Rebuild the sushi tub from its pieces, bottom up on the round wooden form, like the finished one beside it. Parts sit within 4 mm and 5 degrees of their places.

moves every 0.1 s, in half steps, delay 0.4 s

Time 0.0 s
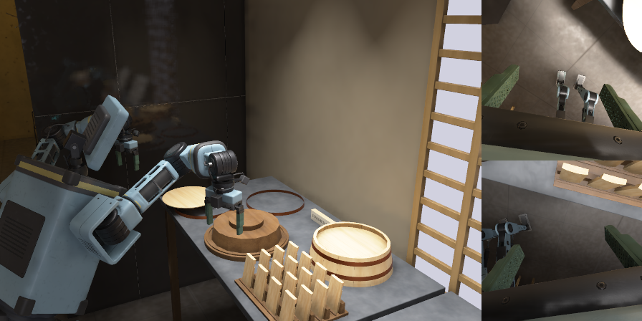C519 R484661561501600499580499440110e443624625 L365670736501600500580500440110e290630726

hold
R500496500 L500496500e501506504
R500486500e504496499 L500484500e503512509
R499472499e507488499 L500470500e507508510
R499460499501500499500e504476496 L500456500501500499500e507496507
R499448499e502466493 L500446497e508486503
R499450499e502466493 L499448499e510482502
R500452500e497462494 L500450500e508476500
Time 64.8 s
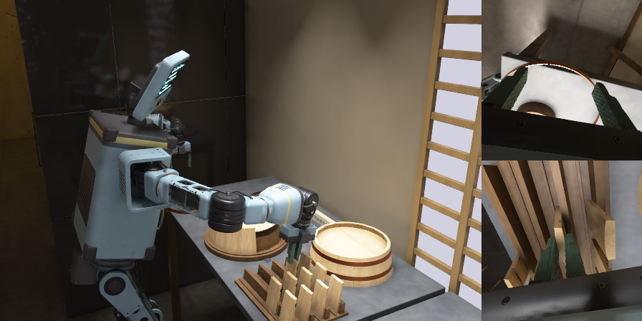C519 R538696565484598492588518544010e487629523 L418689786501600499589500546088e343627771

R499408499
R497388506499502501500
R487386524499508501500
R472400549500516500500e508472512
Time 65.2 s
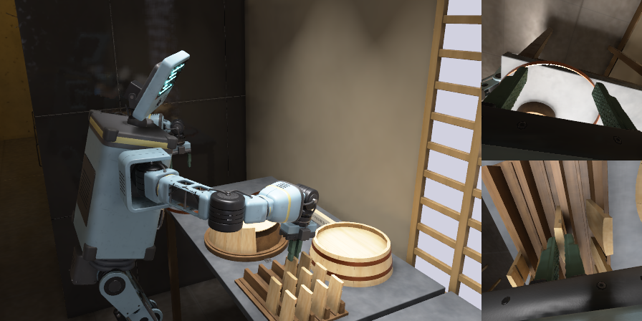C519 R538692565484598492588518545009e487628522 L418690786501600499589500546088e343627771

R456434578500524500500e514476517
R443468602501532499500e519484523
R434494613500536500500
R432496617501536499500
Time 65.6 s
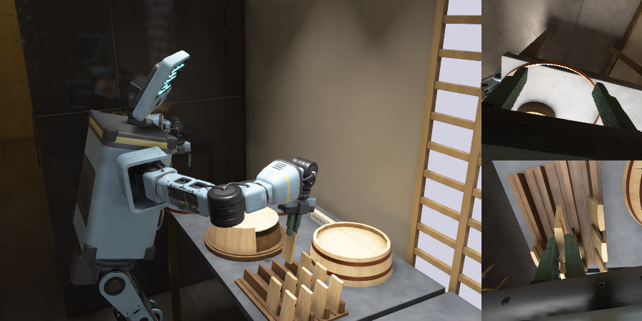C519 R536669569484598492590518541009e487624522 L418690786501600499589500546088e343627771

R431502616501536499500
R432502614501536499500e534488550
R434502616503536500500e537484562
R434502619503536500500e538486572
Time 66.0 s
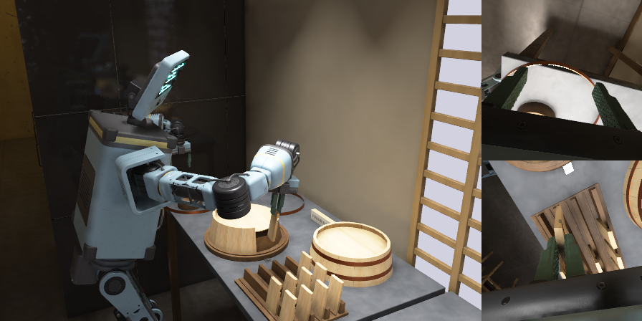C519 R524662590484599496597516519009e491620527 L418690786501600499589500546088e343627771

R432502617501538499500e538486583
R434504616501538499500e535486588
R434504616501536499500e532486600
R434500616501536499500e524480607
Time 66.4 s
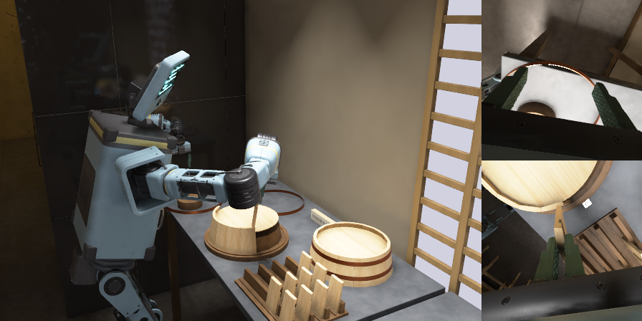C519 R509662615485599500599515493009e498618538 L418690786501600499589500546088e343627771

R434502616500536500500e519480612
R434500616501536499500
R434506613501536499500
R438514609501536499500
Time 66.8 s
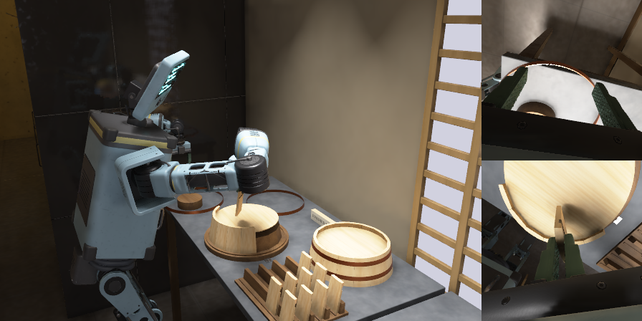C519 R495662639487599504593513466009e506614558 L418690786500600499589500546088e343627771

R450544587500528500500e489506596
R463572563500520500500
R482588534500512500500
R495596513
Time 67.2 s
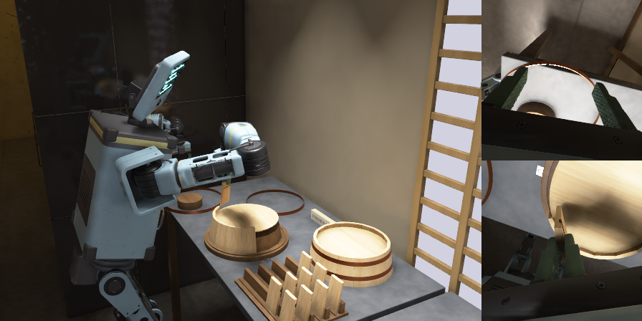C519 R481663664490599507581512443009e508611583 L418689786501600499589500546088e343627771

R501582501
R501560499
R501530499
R500510500
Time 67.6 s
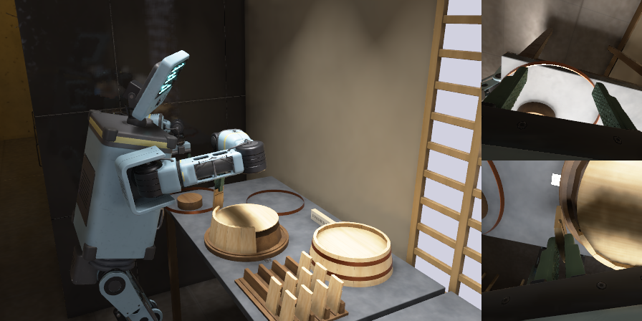C519 R474679675491599507573511433009e506615599 L418690787501600499589500546088e343627771

Re500492500
hold
hold
R506502494501500499500
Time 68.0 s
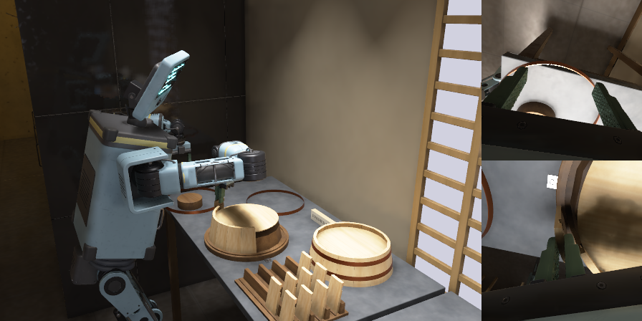C519 R474689675491599507573511433009e507623600 L418689786501600499589500546088e343627771

R512504489
R516508488
R514508489501500501500
R510512493
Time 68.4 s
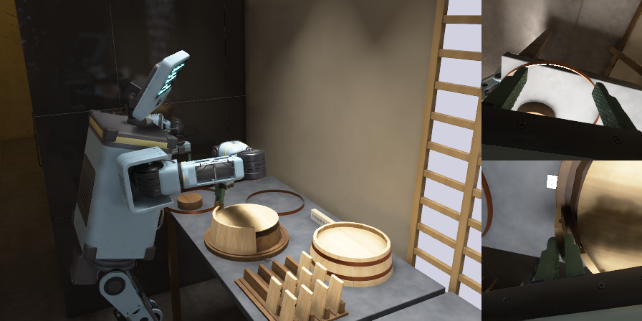C519 R474690675491599507573511433009e507622600 L418690786501600499589500546088e343627771

R504512496501500501500
R503510497503500503500
R504506496506500506500
hold
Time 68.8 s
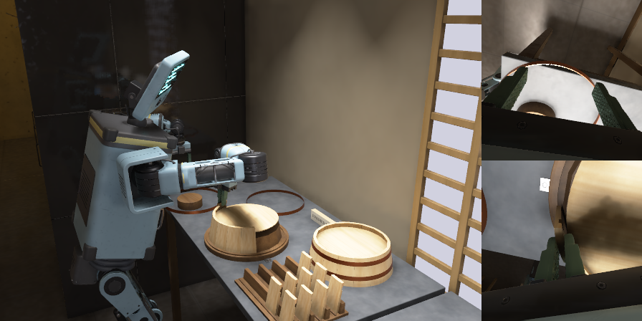C519 R477691673491599509573512433009e507623597 L418690786501600499589500546088e343627771

R501502499
hold
hold
R500502500501500499511
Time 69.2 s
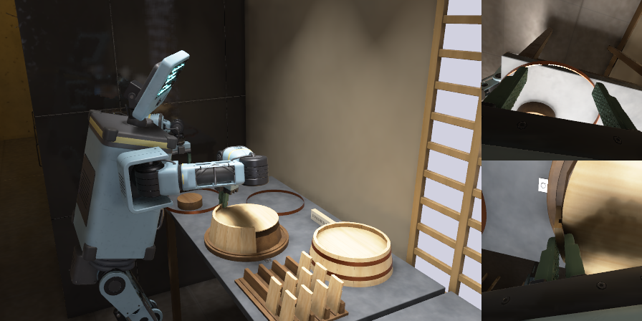C519 R478693672488599511573516433009e508625594 L418690786501600499589500546088e343627771

hold
hold
hold
R501486499
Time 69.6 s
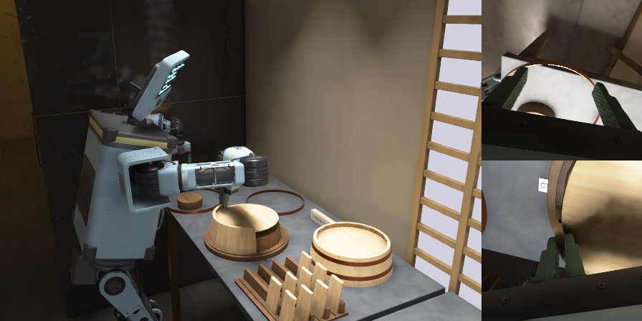C519 R478693672488599511573516433009e508625594 L418690786501600499589500546088e343627771

R504462496
R517448478500494500500
R536452451499486501500
R554468426499476501500e505484418
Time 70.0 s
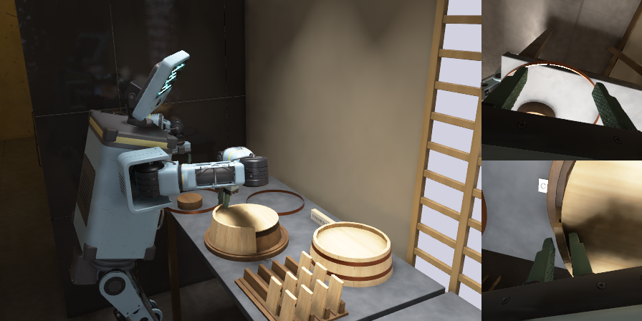C519 R478693672489599512573516433020e508626593 L418690786501600499589500546088e343627771

R567490408500468500500e501494400
R573504400500466500503e495506397
R574508398499464501500e489510402
R574506398499464501500e484508408
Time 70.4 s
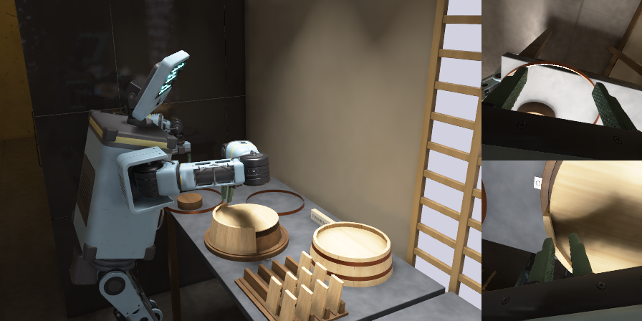C519 R483683665488599511577516439020e509621587 L418690787501600499589500546088e343627771

R574506398500464500500e479506415
R574508398500464500500e476508423
R574508398499462499500e475506430
R574506398499462499503e475504439
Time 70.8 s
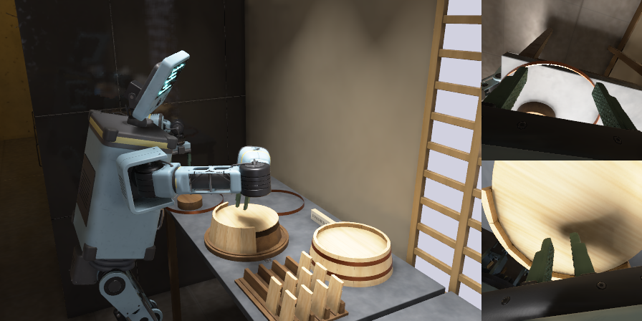C519 R499683644484598508590517460023e508622565 L418690786501600499589500546088e343627771

R574508398499464501500e477504450
R574506398500464500500
R576506397499462499500
R574506398499462499500
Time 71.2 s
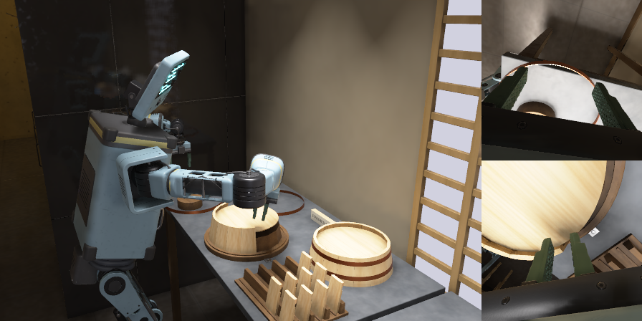C519 R515685621483598503597517486025e503623548 L418689786501600499589500546088e343627771

R576506400499464499500
R574508401500464500503e493498487
R571508404499466501500
R561504419499470499500
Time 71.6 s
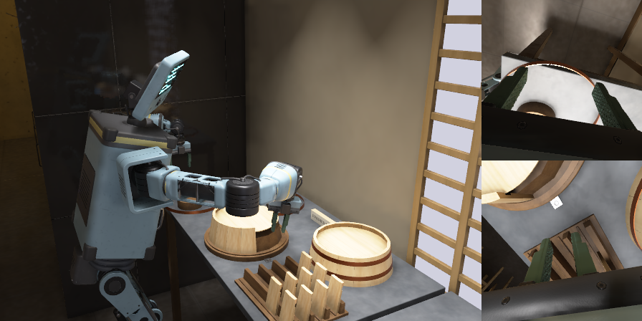C519 R531686599482598498598518513026e498624538 L418689786501600499589500546088e343627771

R547502442499478499500
R528502465499486499500
hold
R501500499
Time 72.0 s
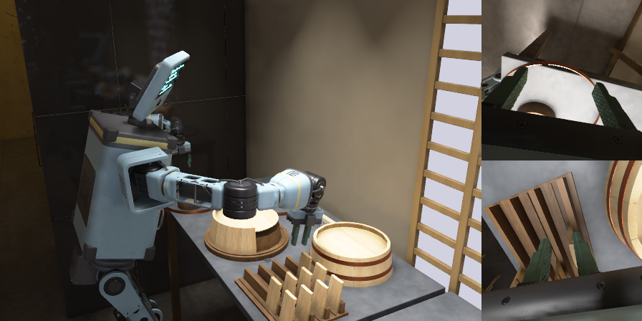C519 R547688578482598494591519536029e496625534 L418690786501600499589500546088e343627771

hold
R500500500
R500508500
R497524497
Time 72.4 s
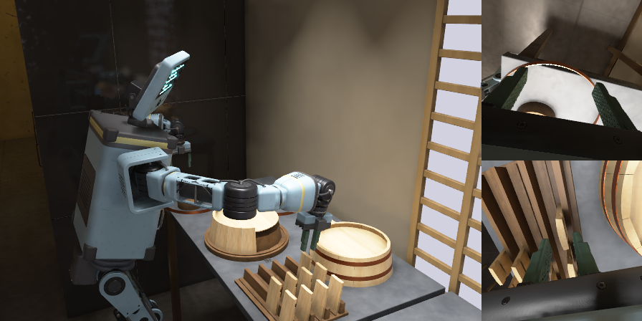C519 R552688572483598492588518544029e497625535 L418689786501600499589500546088e343627771

R494534497
R494534497
R496524498500500500470
R499512499
hold
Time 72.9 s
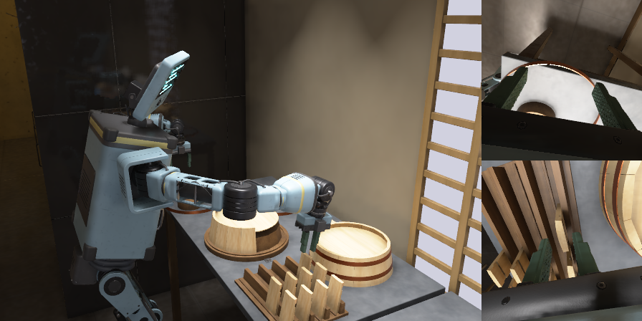C519 R551690572484598492588518544029e496626534 L418690786501600499589500546088e343627771

hold
R500484500
R500456500
R501420501e496468496
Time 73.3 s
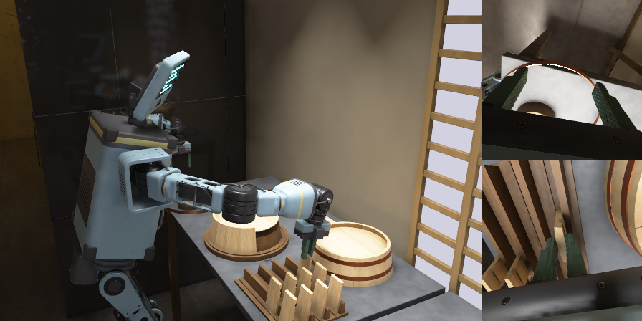C519 R551696571483598492588518544010e496628534 L418689786501600499589500546088e343627771

R500394503
R491384517500506500500
R475392538500516500500
R462416567500526500500
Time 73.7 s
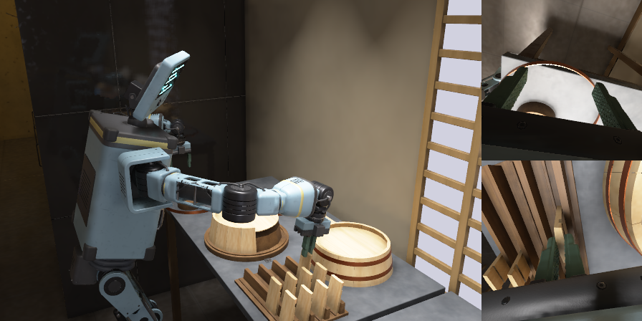C519 R551691571484598492588518544009e496627534 L418690786501600499589500546088e343627771

R446454594500538500500e508476517
R437482610500546500500
R432494617501548499500
R432502617501548499500
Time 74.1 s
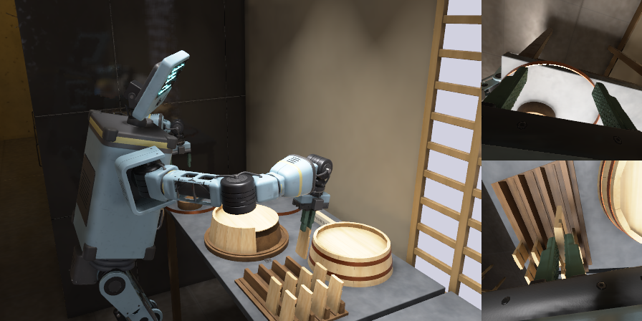C519 R548668575484598493590518539009e495619533 L418690786501600499589500546088e343627771

R434504619501548499500e520492539
R434502619501548499500e523486550
R432502617501548499500e524486557
R434500619501548499500e524484566
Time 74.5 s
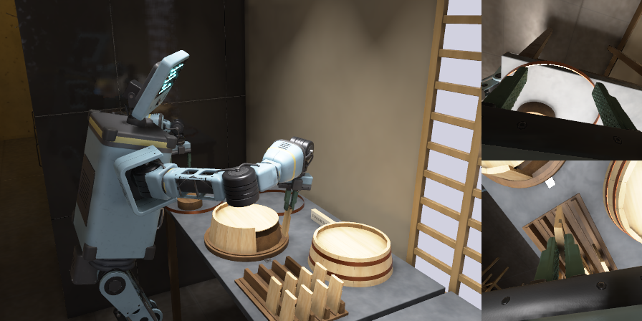C519 R536662597484599498598516510009e498616538 L418690786501600499589500546088e343627771

R432504617500548500500e524486577
R434500619501548499500e519482584
R435502617501548499500e516482592
R434504616500548500500e512482599
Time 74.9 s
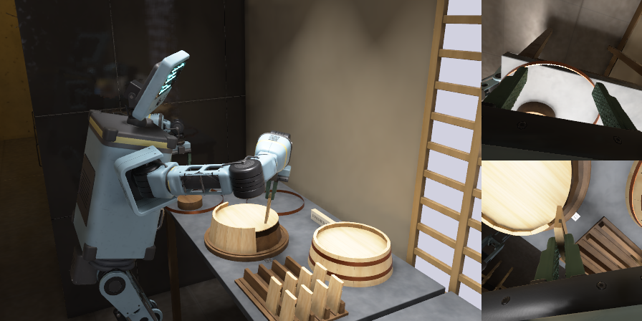C519 R521662622486599504596514475009e502613548 L418689786501600499589500546088e343627771

R434502616500548500500e505480603
R435500615501548499500e496478609
R435508612500548500500e489484613
R444526601500542500500
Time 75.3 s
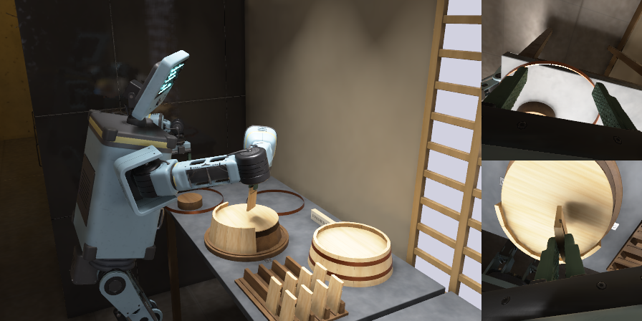C519 R507662648489599508581513443009e507610566 L418689786501600499589500546088e343627771

R457554580500534500500
R472582549500522500500
R490596521501510499500
R498590504e504542513
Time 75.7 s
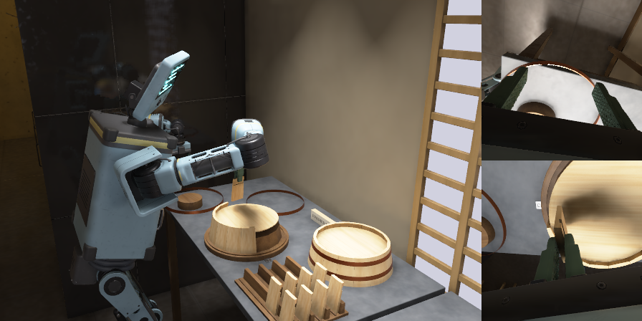C519 R493663672493599510557512418009e506605590 L418690786500600499589500546088e343627771

R499572499e501532507
R499546499500500500500e501522504
R500520500e501510501
hold
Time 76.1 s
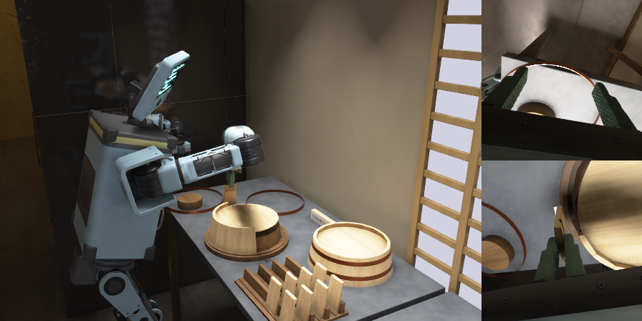C519 R486679684495599511542511410009e505612604 L418690787501600499589500546088e343627771

hold
hold
R504504490
R509506483
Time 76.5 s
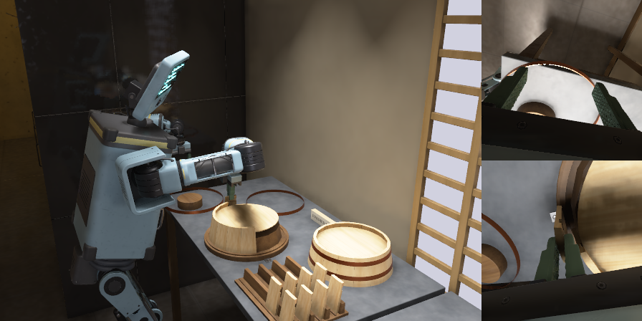C519 R486690684495599511542512410009e505617605 L418690786500600499589500546088e343627771

R510508482503502500500
R509508483
R506512489
R502512496501500501500
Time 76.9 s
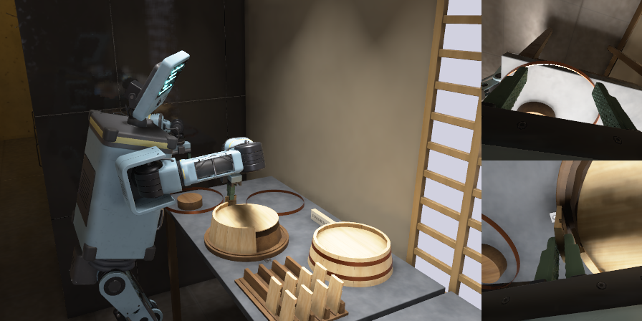C519 R486690683496599511542512410009e505617604 L418689786501600499589500546088e343627771

R502510496504500502500
R503506494506500503500
hold
R500502497501500501500
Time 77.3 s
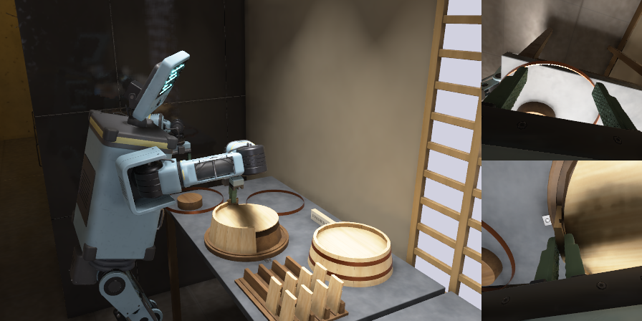C519 R488692680496599512541513410009e506618600 L418689786501600499589500546088e343627771

hold
hold
R501500499500500500511
hold
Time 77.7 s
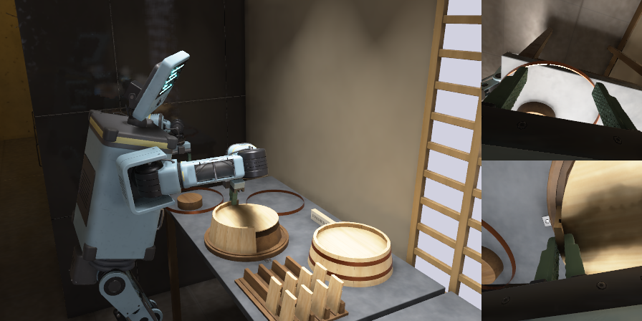C519 R488693679494599516541517410009e507620597 L418689786501600499589500546088e343627771

R500500500
hold
R500496500
R502472496
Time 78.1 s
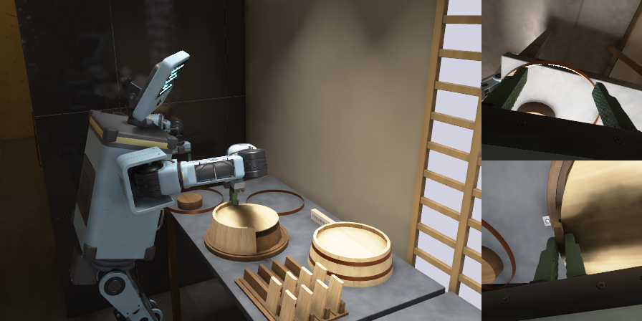C519 R488693679493598516541517410018e507620597 L418690786501600499589500546088e343627771

R505448485500498500500
R514448451500488500500e504468446
R520464414500474500500e506476411
R528484387500464500500e505494387
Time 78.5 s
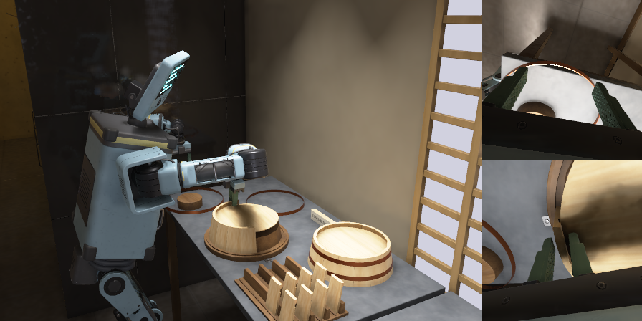C519 R488693679493598516541517410020e507620597 L418690786501600499589500546088e343627771

R530500375500460500503e499508377
R530506369499458501500e489512372
R530504369499458501500e477512375
R530508369500456500500e467514379
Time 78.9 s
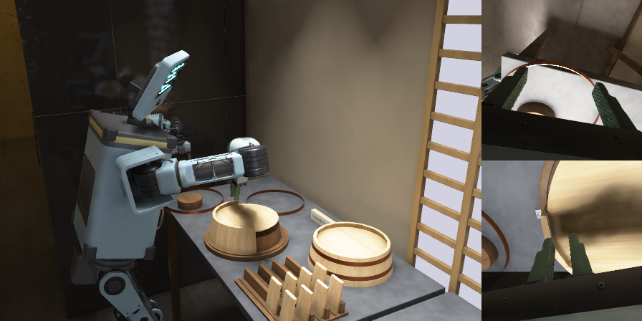C519 R491683669492598516549518415020e508614586 L418689787501600499589500546088e343627771

R531508371499456499500
R533506369497458500500
R533506369499458501500
R533506369499456501503
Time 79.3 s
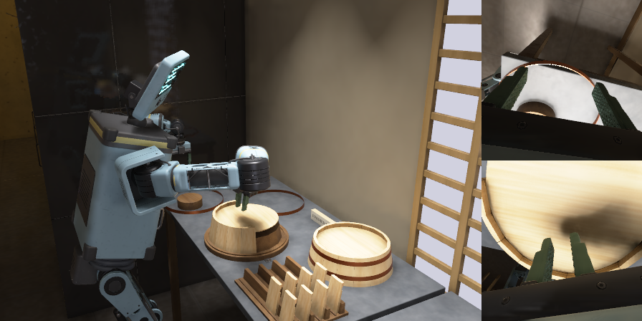C519 R497683642487598513572518433023e506617558 L418689786501600499589500546088e343627771

R531506368499456499500
R533506369499456499500
R533506369497458500500
R533506369497458500500
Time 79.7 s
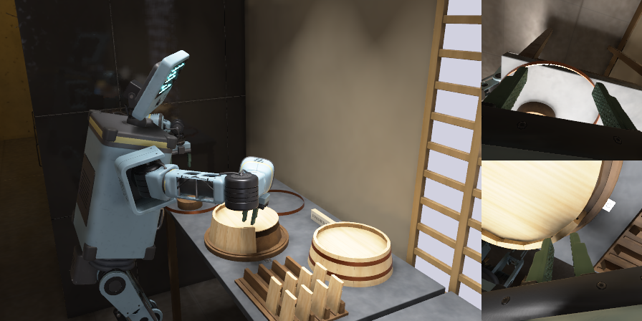C519 R504685613484598509590519460023e496620534 L418690786501600499589500546088e343627771

R534506371499456499500
R536506369500456500503
R533506369499458501500
R533506372497458500500
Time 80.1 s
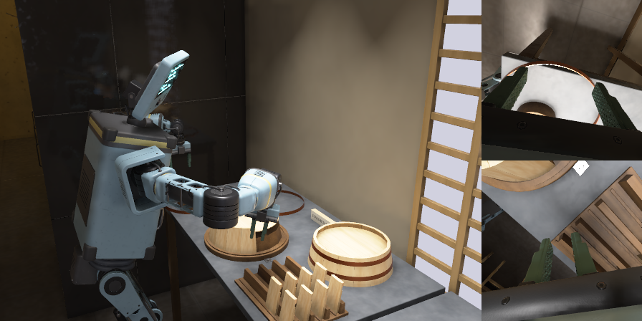C519 R511686585482598503598518490026e482624517 L418690786501600499589500546088e343627771

R531506382499460499500
R526504406499468499500e475508488
R518502435497478500500e486508494
R509500469497488500500
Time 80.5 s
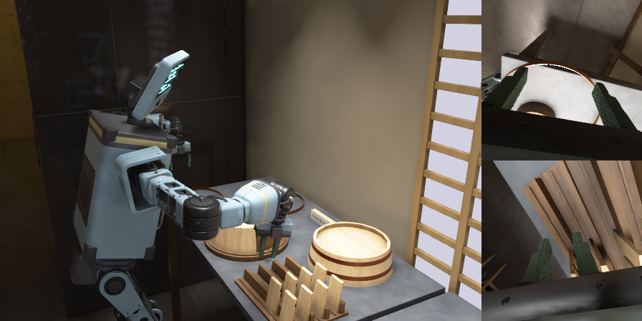C519 R518687557481598497596519521029e470626508 L418689786501600499589500546088e343627771

hold
R501500499
hold
R500504500
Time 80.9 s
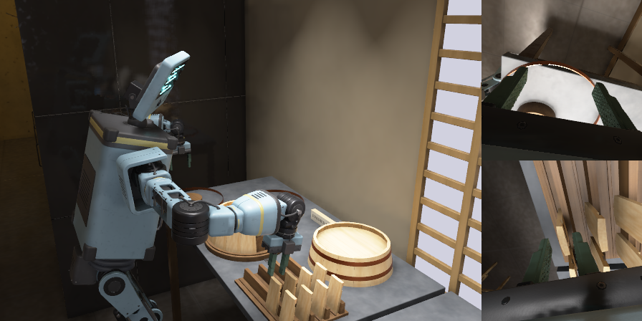C519 R523689536482598493588519543029e464628505 L418690786500600499589500546088e343628771

R499516501
R496530498501500499500
R496536498
R494532497500500500470
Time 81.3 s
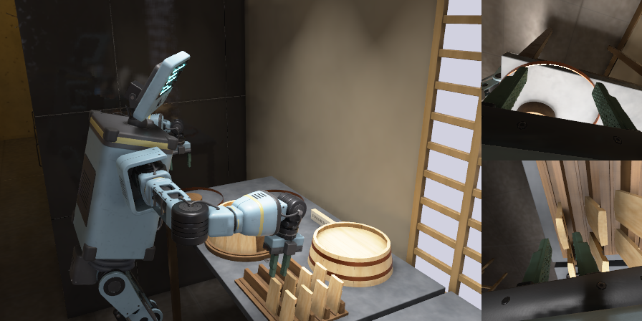C519 R523688535483598492588519544029e464628505 L418689786501600499589500546088e343627771

R497518500
hold
hold
R500496500
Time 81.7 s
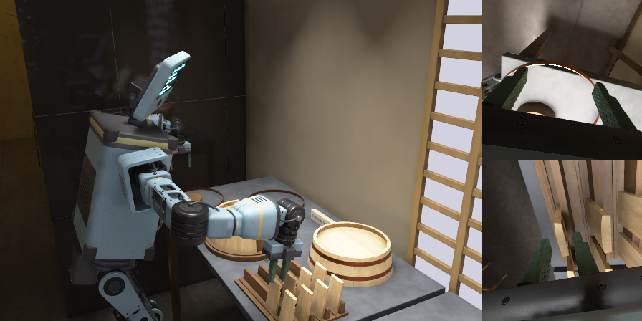C519 R523693535483598492588518544029e464628505 L418690786501600499589500546088e343627771

R500472500
R500440500
R500408500
R500390506500502500500
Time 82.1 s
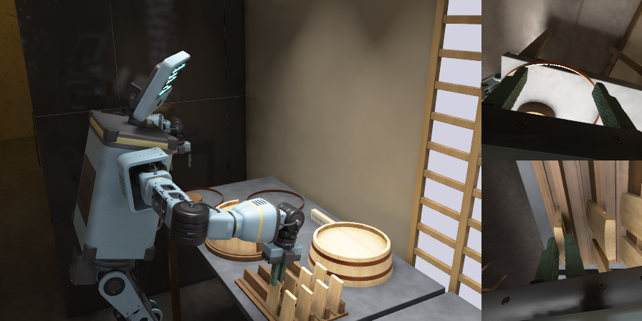C519 R522696535483598492588519544009e464628505 L418690786501600499589500546088e343627771

R497388525500510500500
R493400554500520500500
R488432589500532500500
R483466616500542500500
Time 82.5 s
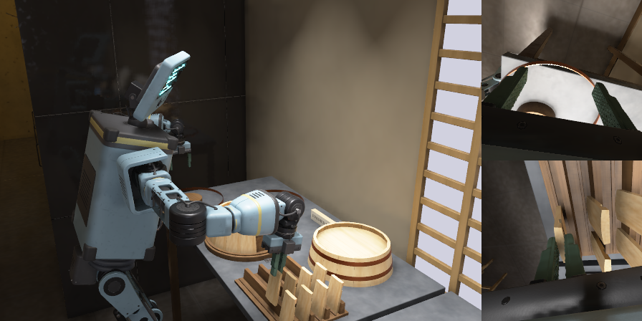C519 R522684535484598492588518544009e463628504 L418689786501600499589500546088e343627771

R480488627500548500500e546482528
R479498631501550499500e547476532
R481502634503550497500e550474535
R481506634503550500500e557476548
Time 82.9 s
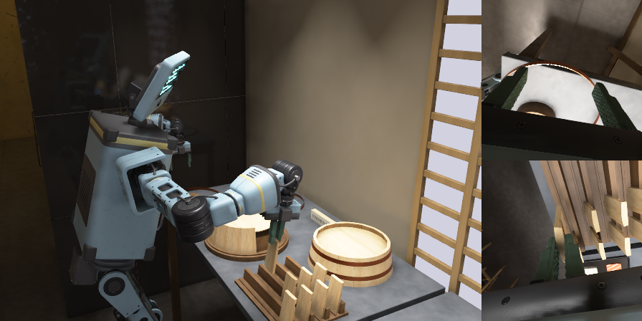C519 R521664546483598495593517531009e467625507 L418689786501600499589500546088e343627771

R483502633501550499500
R481498631501550499500
R480504633501550499500
R481502634501548499500e558472578
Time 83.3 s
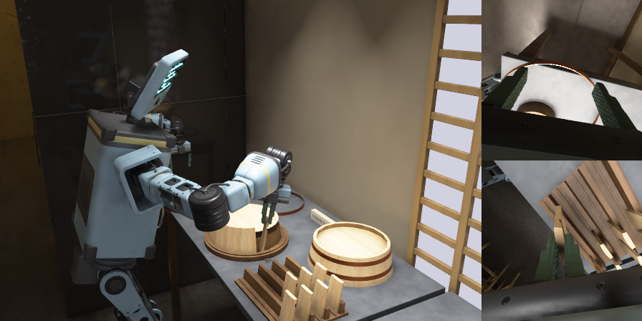C519 R517662573484599500599516496009e478621514 L418689786501600499589500546088e343626771

R483502633501548499500e555466589
R484502631501550499500
R483500633501550499500
R481502631500550500500
